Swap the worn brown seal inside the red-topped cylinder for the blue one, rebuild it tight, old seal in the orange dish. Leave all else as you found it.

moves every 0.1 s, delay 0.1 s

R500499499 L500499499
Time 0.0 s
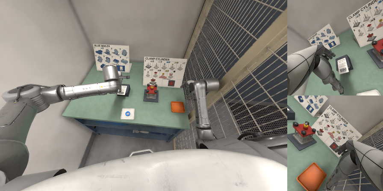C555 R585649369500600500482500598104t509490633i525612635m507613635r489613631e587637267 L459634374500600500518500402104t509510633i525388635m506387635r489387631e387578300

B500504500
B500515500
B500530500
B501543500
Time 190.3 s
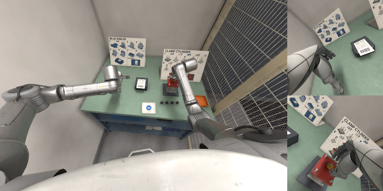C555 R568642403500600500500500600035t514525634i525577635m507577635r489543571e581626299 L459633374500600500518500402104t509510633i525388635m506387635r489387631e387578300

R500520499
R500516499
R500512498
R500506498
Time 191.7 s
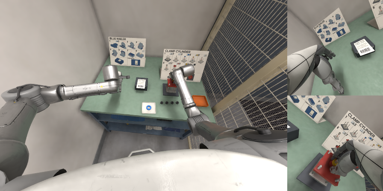C555 R568652403500600500500500600021t515531635i526568636m507569636r489543571e580629295 L459633374500600500518500402104t509510633i525388635m506387635r489387631e387578300

Rt502525491i498489497m499488495r500500497
Rt502524492i498487497m499486495r500500497
Rt502524491i498487496r500500497
Rt502524491r500500497
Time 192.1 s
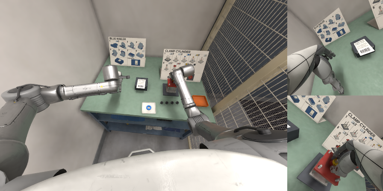C555 R568652403500600500500500600018t516534633i526568635m506569635r489544567e580629295 L459633374500600500518500402104t509510633i525388635m506387635r489387631e387578300

Rt502525491r500501497
R500498499t502525491r500501497
R500492499t502525491r500501497
R500486499t502525491
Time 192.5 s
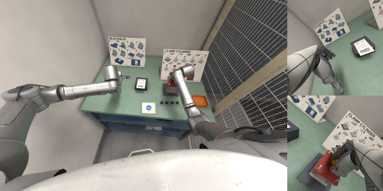C555 R568652403500600500500500600018t516534633i526567635m506568635r489545563e580629295 L459633374500600500518500402104t509510633i525388635m506387635r489387631e387578300

R499480499t502525491r500501498
R499477498t502525491
R500471499t502525491r500501499
R499468499t502525491
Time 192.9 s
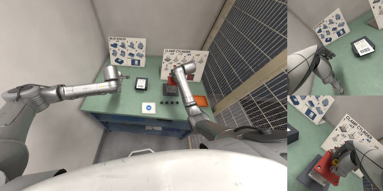C555 R568645403500600500500500600018t516534634i526567635m506568635r489546560e581627297 L459633373500600500518500402104t509510633i525388635m506387635r489387631e387577300

R499472499t502525491
R499479499t501525491
R500488499t501525491
Rt501525491
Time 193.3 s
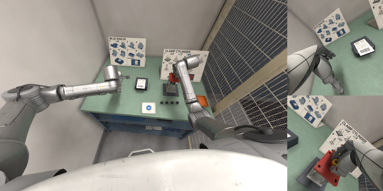C555 R568634403500600500500500600018t516534633i526567635m506568635r489546560e581624301 L459633374500600500518500402104t509510633i525388635m506387635r489387631e387578300

R500498498t501525491
Rt501525491
Rt501525491
Rt501525491
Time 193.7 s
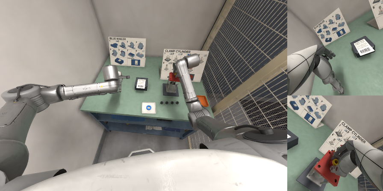C555 R568634403500600500500500600018t516534633i526567635m506568635r489546560e581625301 L459633374500600500518500402104t509510633i525388635m506387635r489387631e387578300

Rt501525491
Rt501525491
R501497499t501524491
R507493500t501524491
R515490501t501525491
R527489502t501525491
R537491503500501500500t501524491
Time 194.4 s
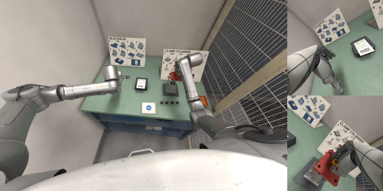C555 R572632403500600500500500600018t516534633i526567635m506568635r489546560e583624302 L459633374500600500518500402104t509510633i525388635m506387635r489387631e387578300

R543498504t500524491
R544507504500501500500t500524491
R544519504500502500500t500524491
R542529504t500524491
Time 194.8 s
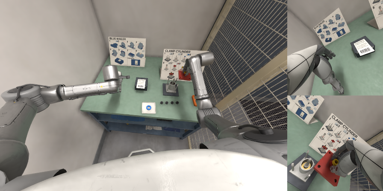C555 R590634406500600499501501600018t516534633i526567635m506568635r489546560e591620302 L459633374500600500518500402104t509510633i525388635m506387635r489387631e387578300

R536538503501502499500t500524491
R531543502501502499500t500524491
R525547501t500524491
R519548501501502500500t500524491
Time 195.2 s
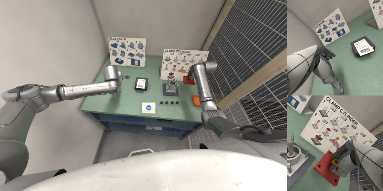C555 R606651408500600499504501600018t516534633i526567635m506568635r489546560e596620299 L458633374500600500518500402104t509510633i525388635m506387635r489387631e387578300

R512546500t500524491
R506542499t500524491
R502531498t500524491
R499521498t500524491
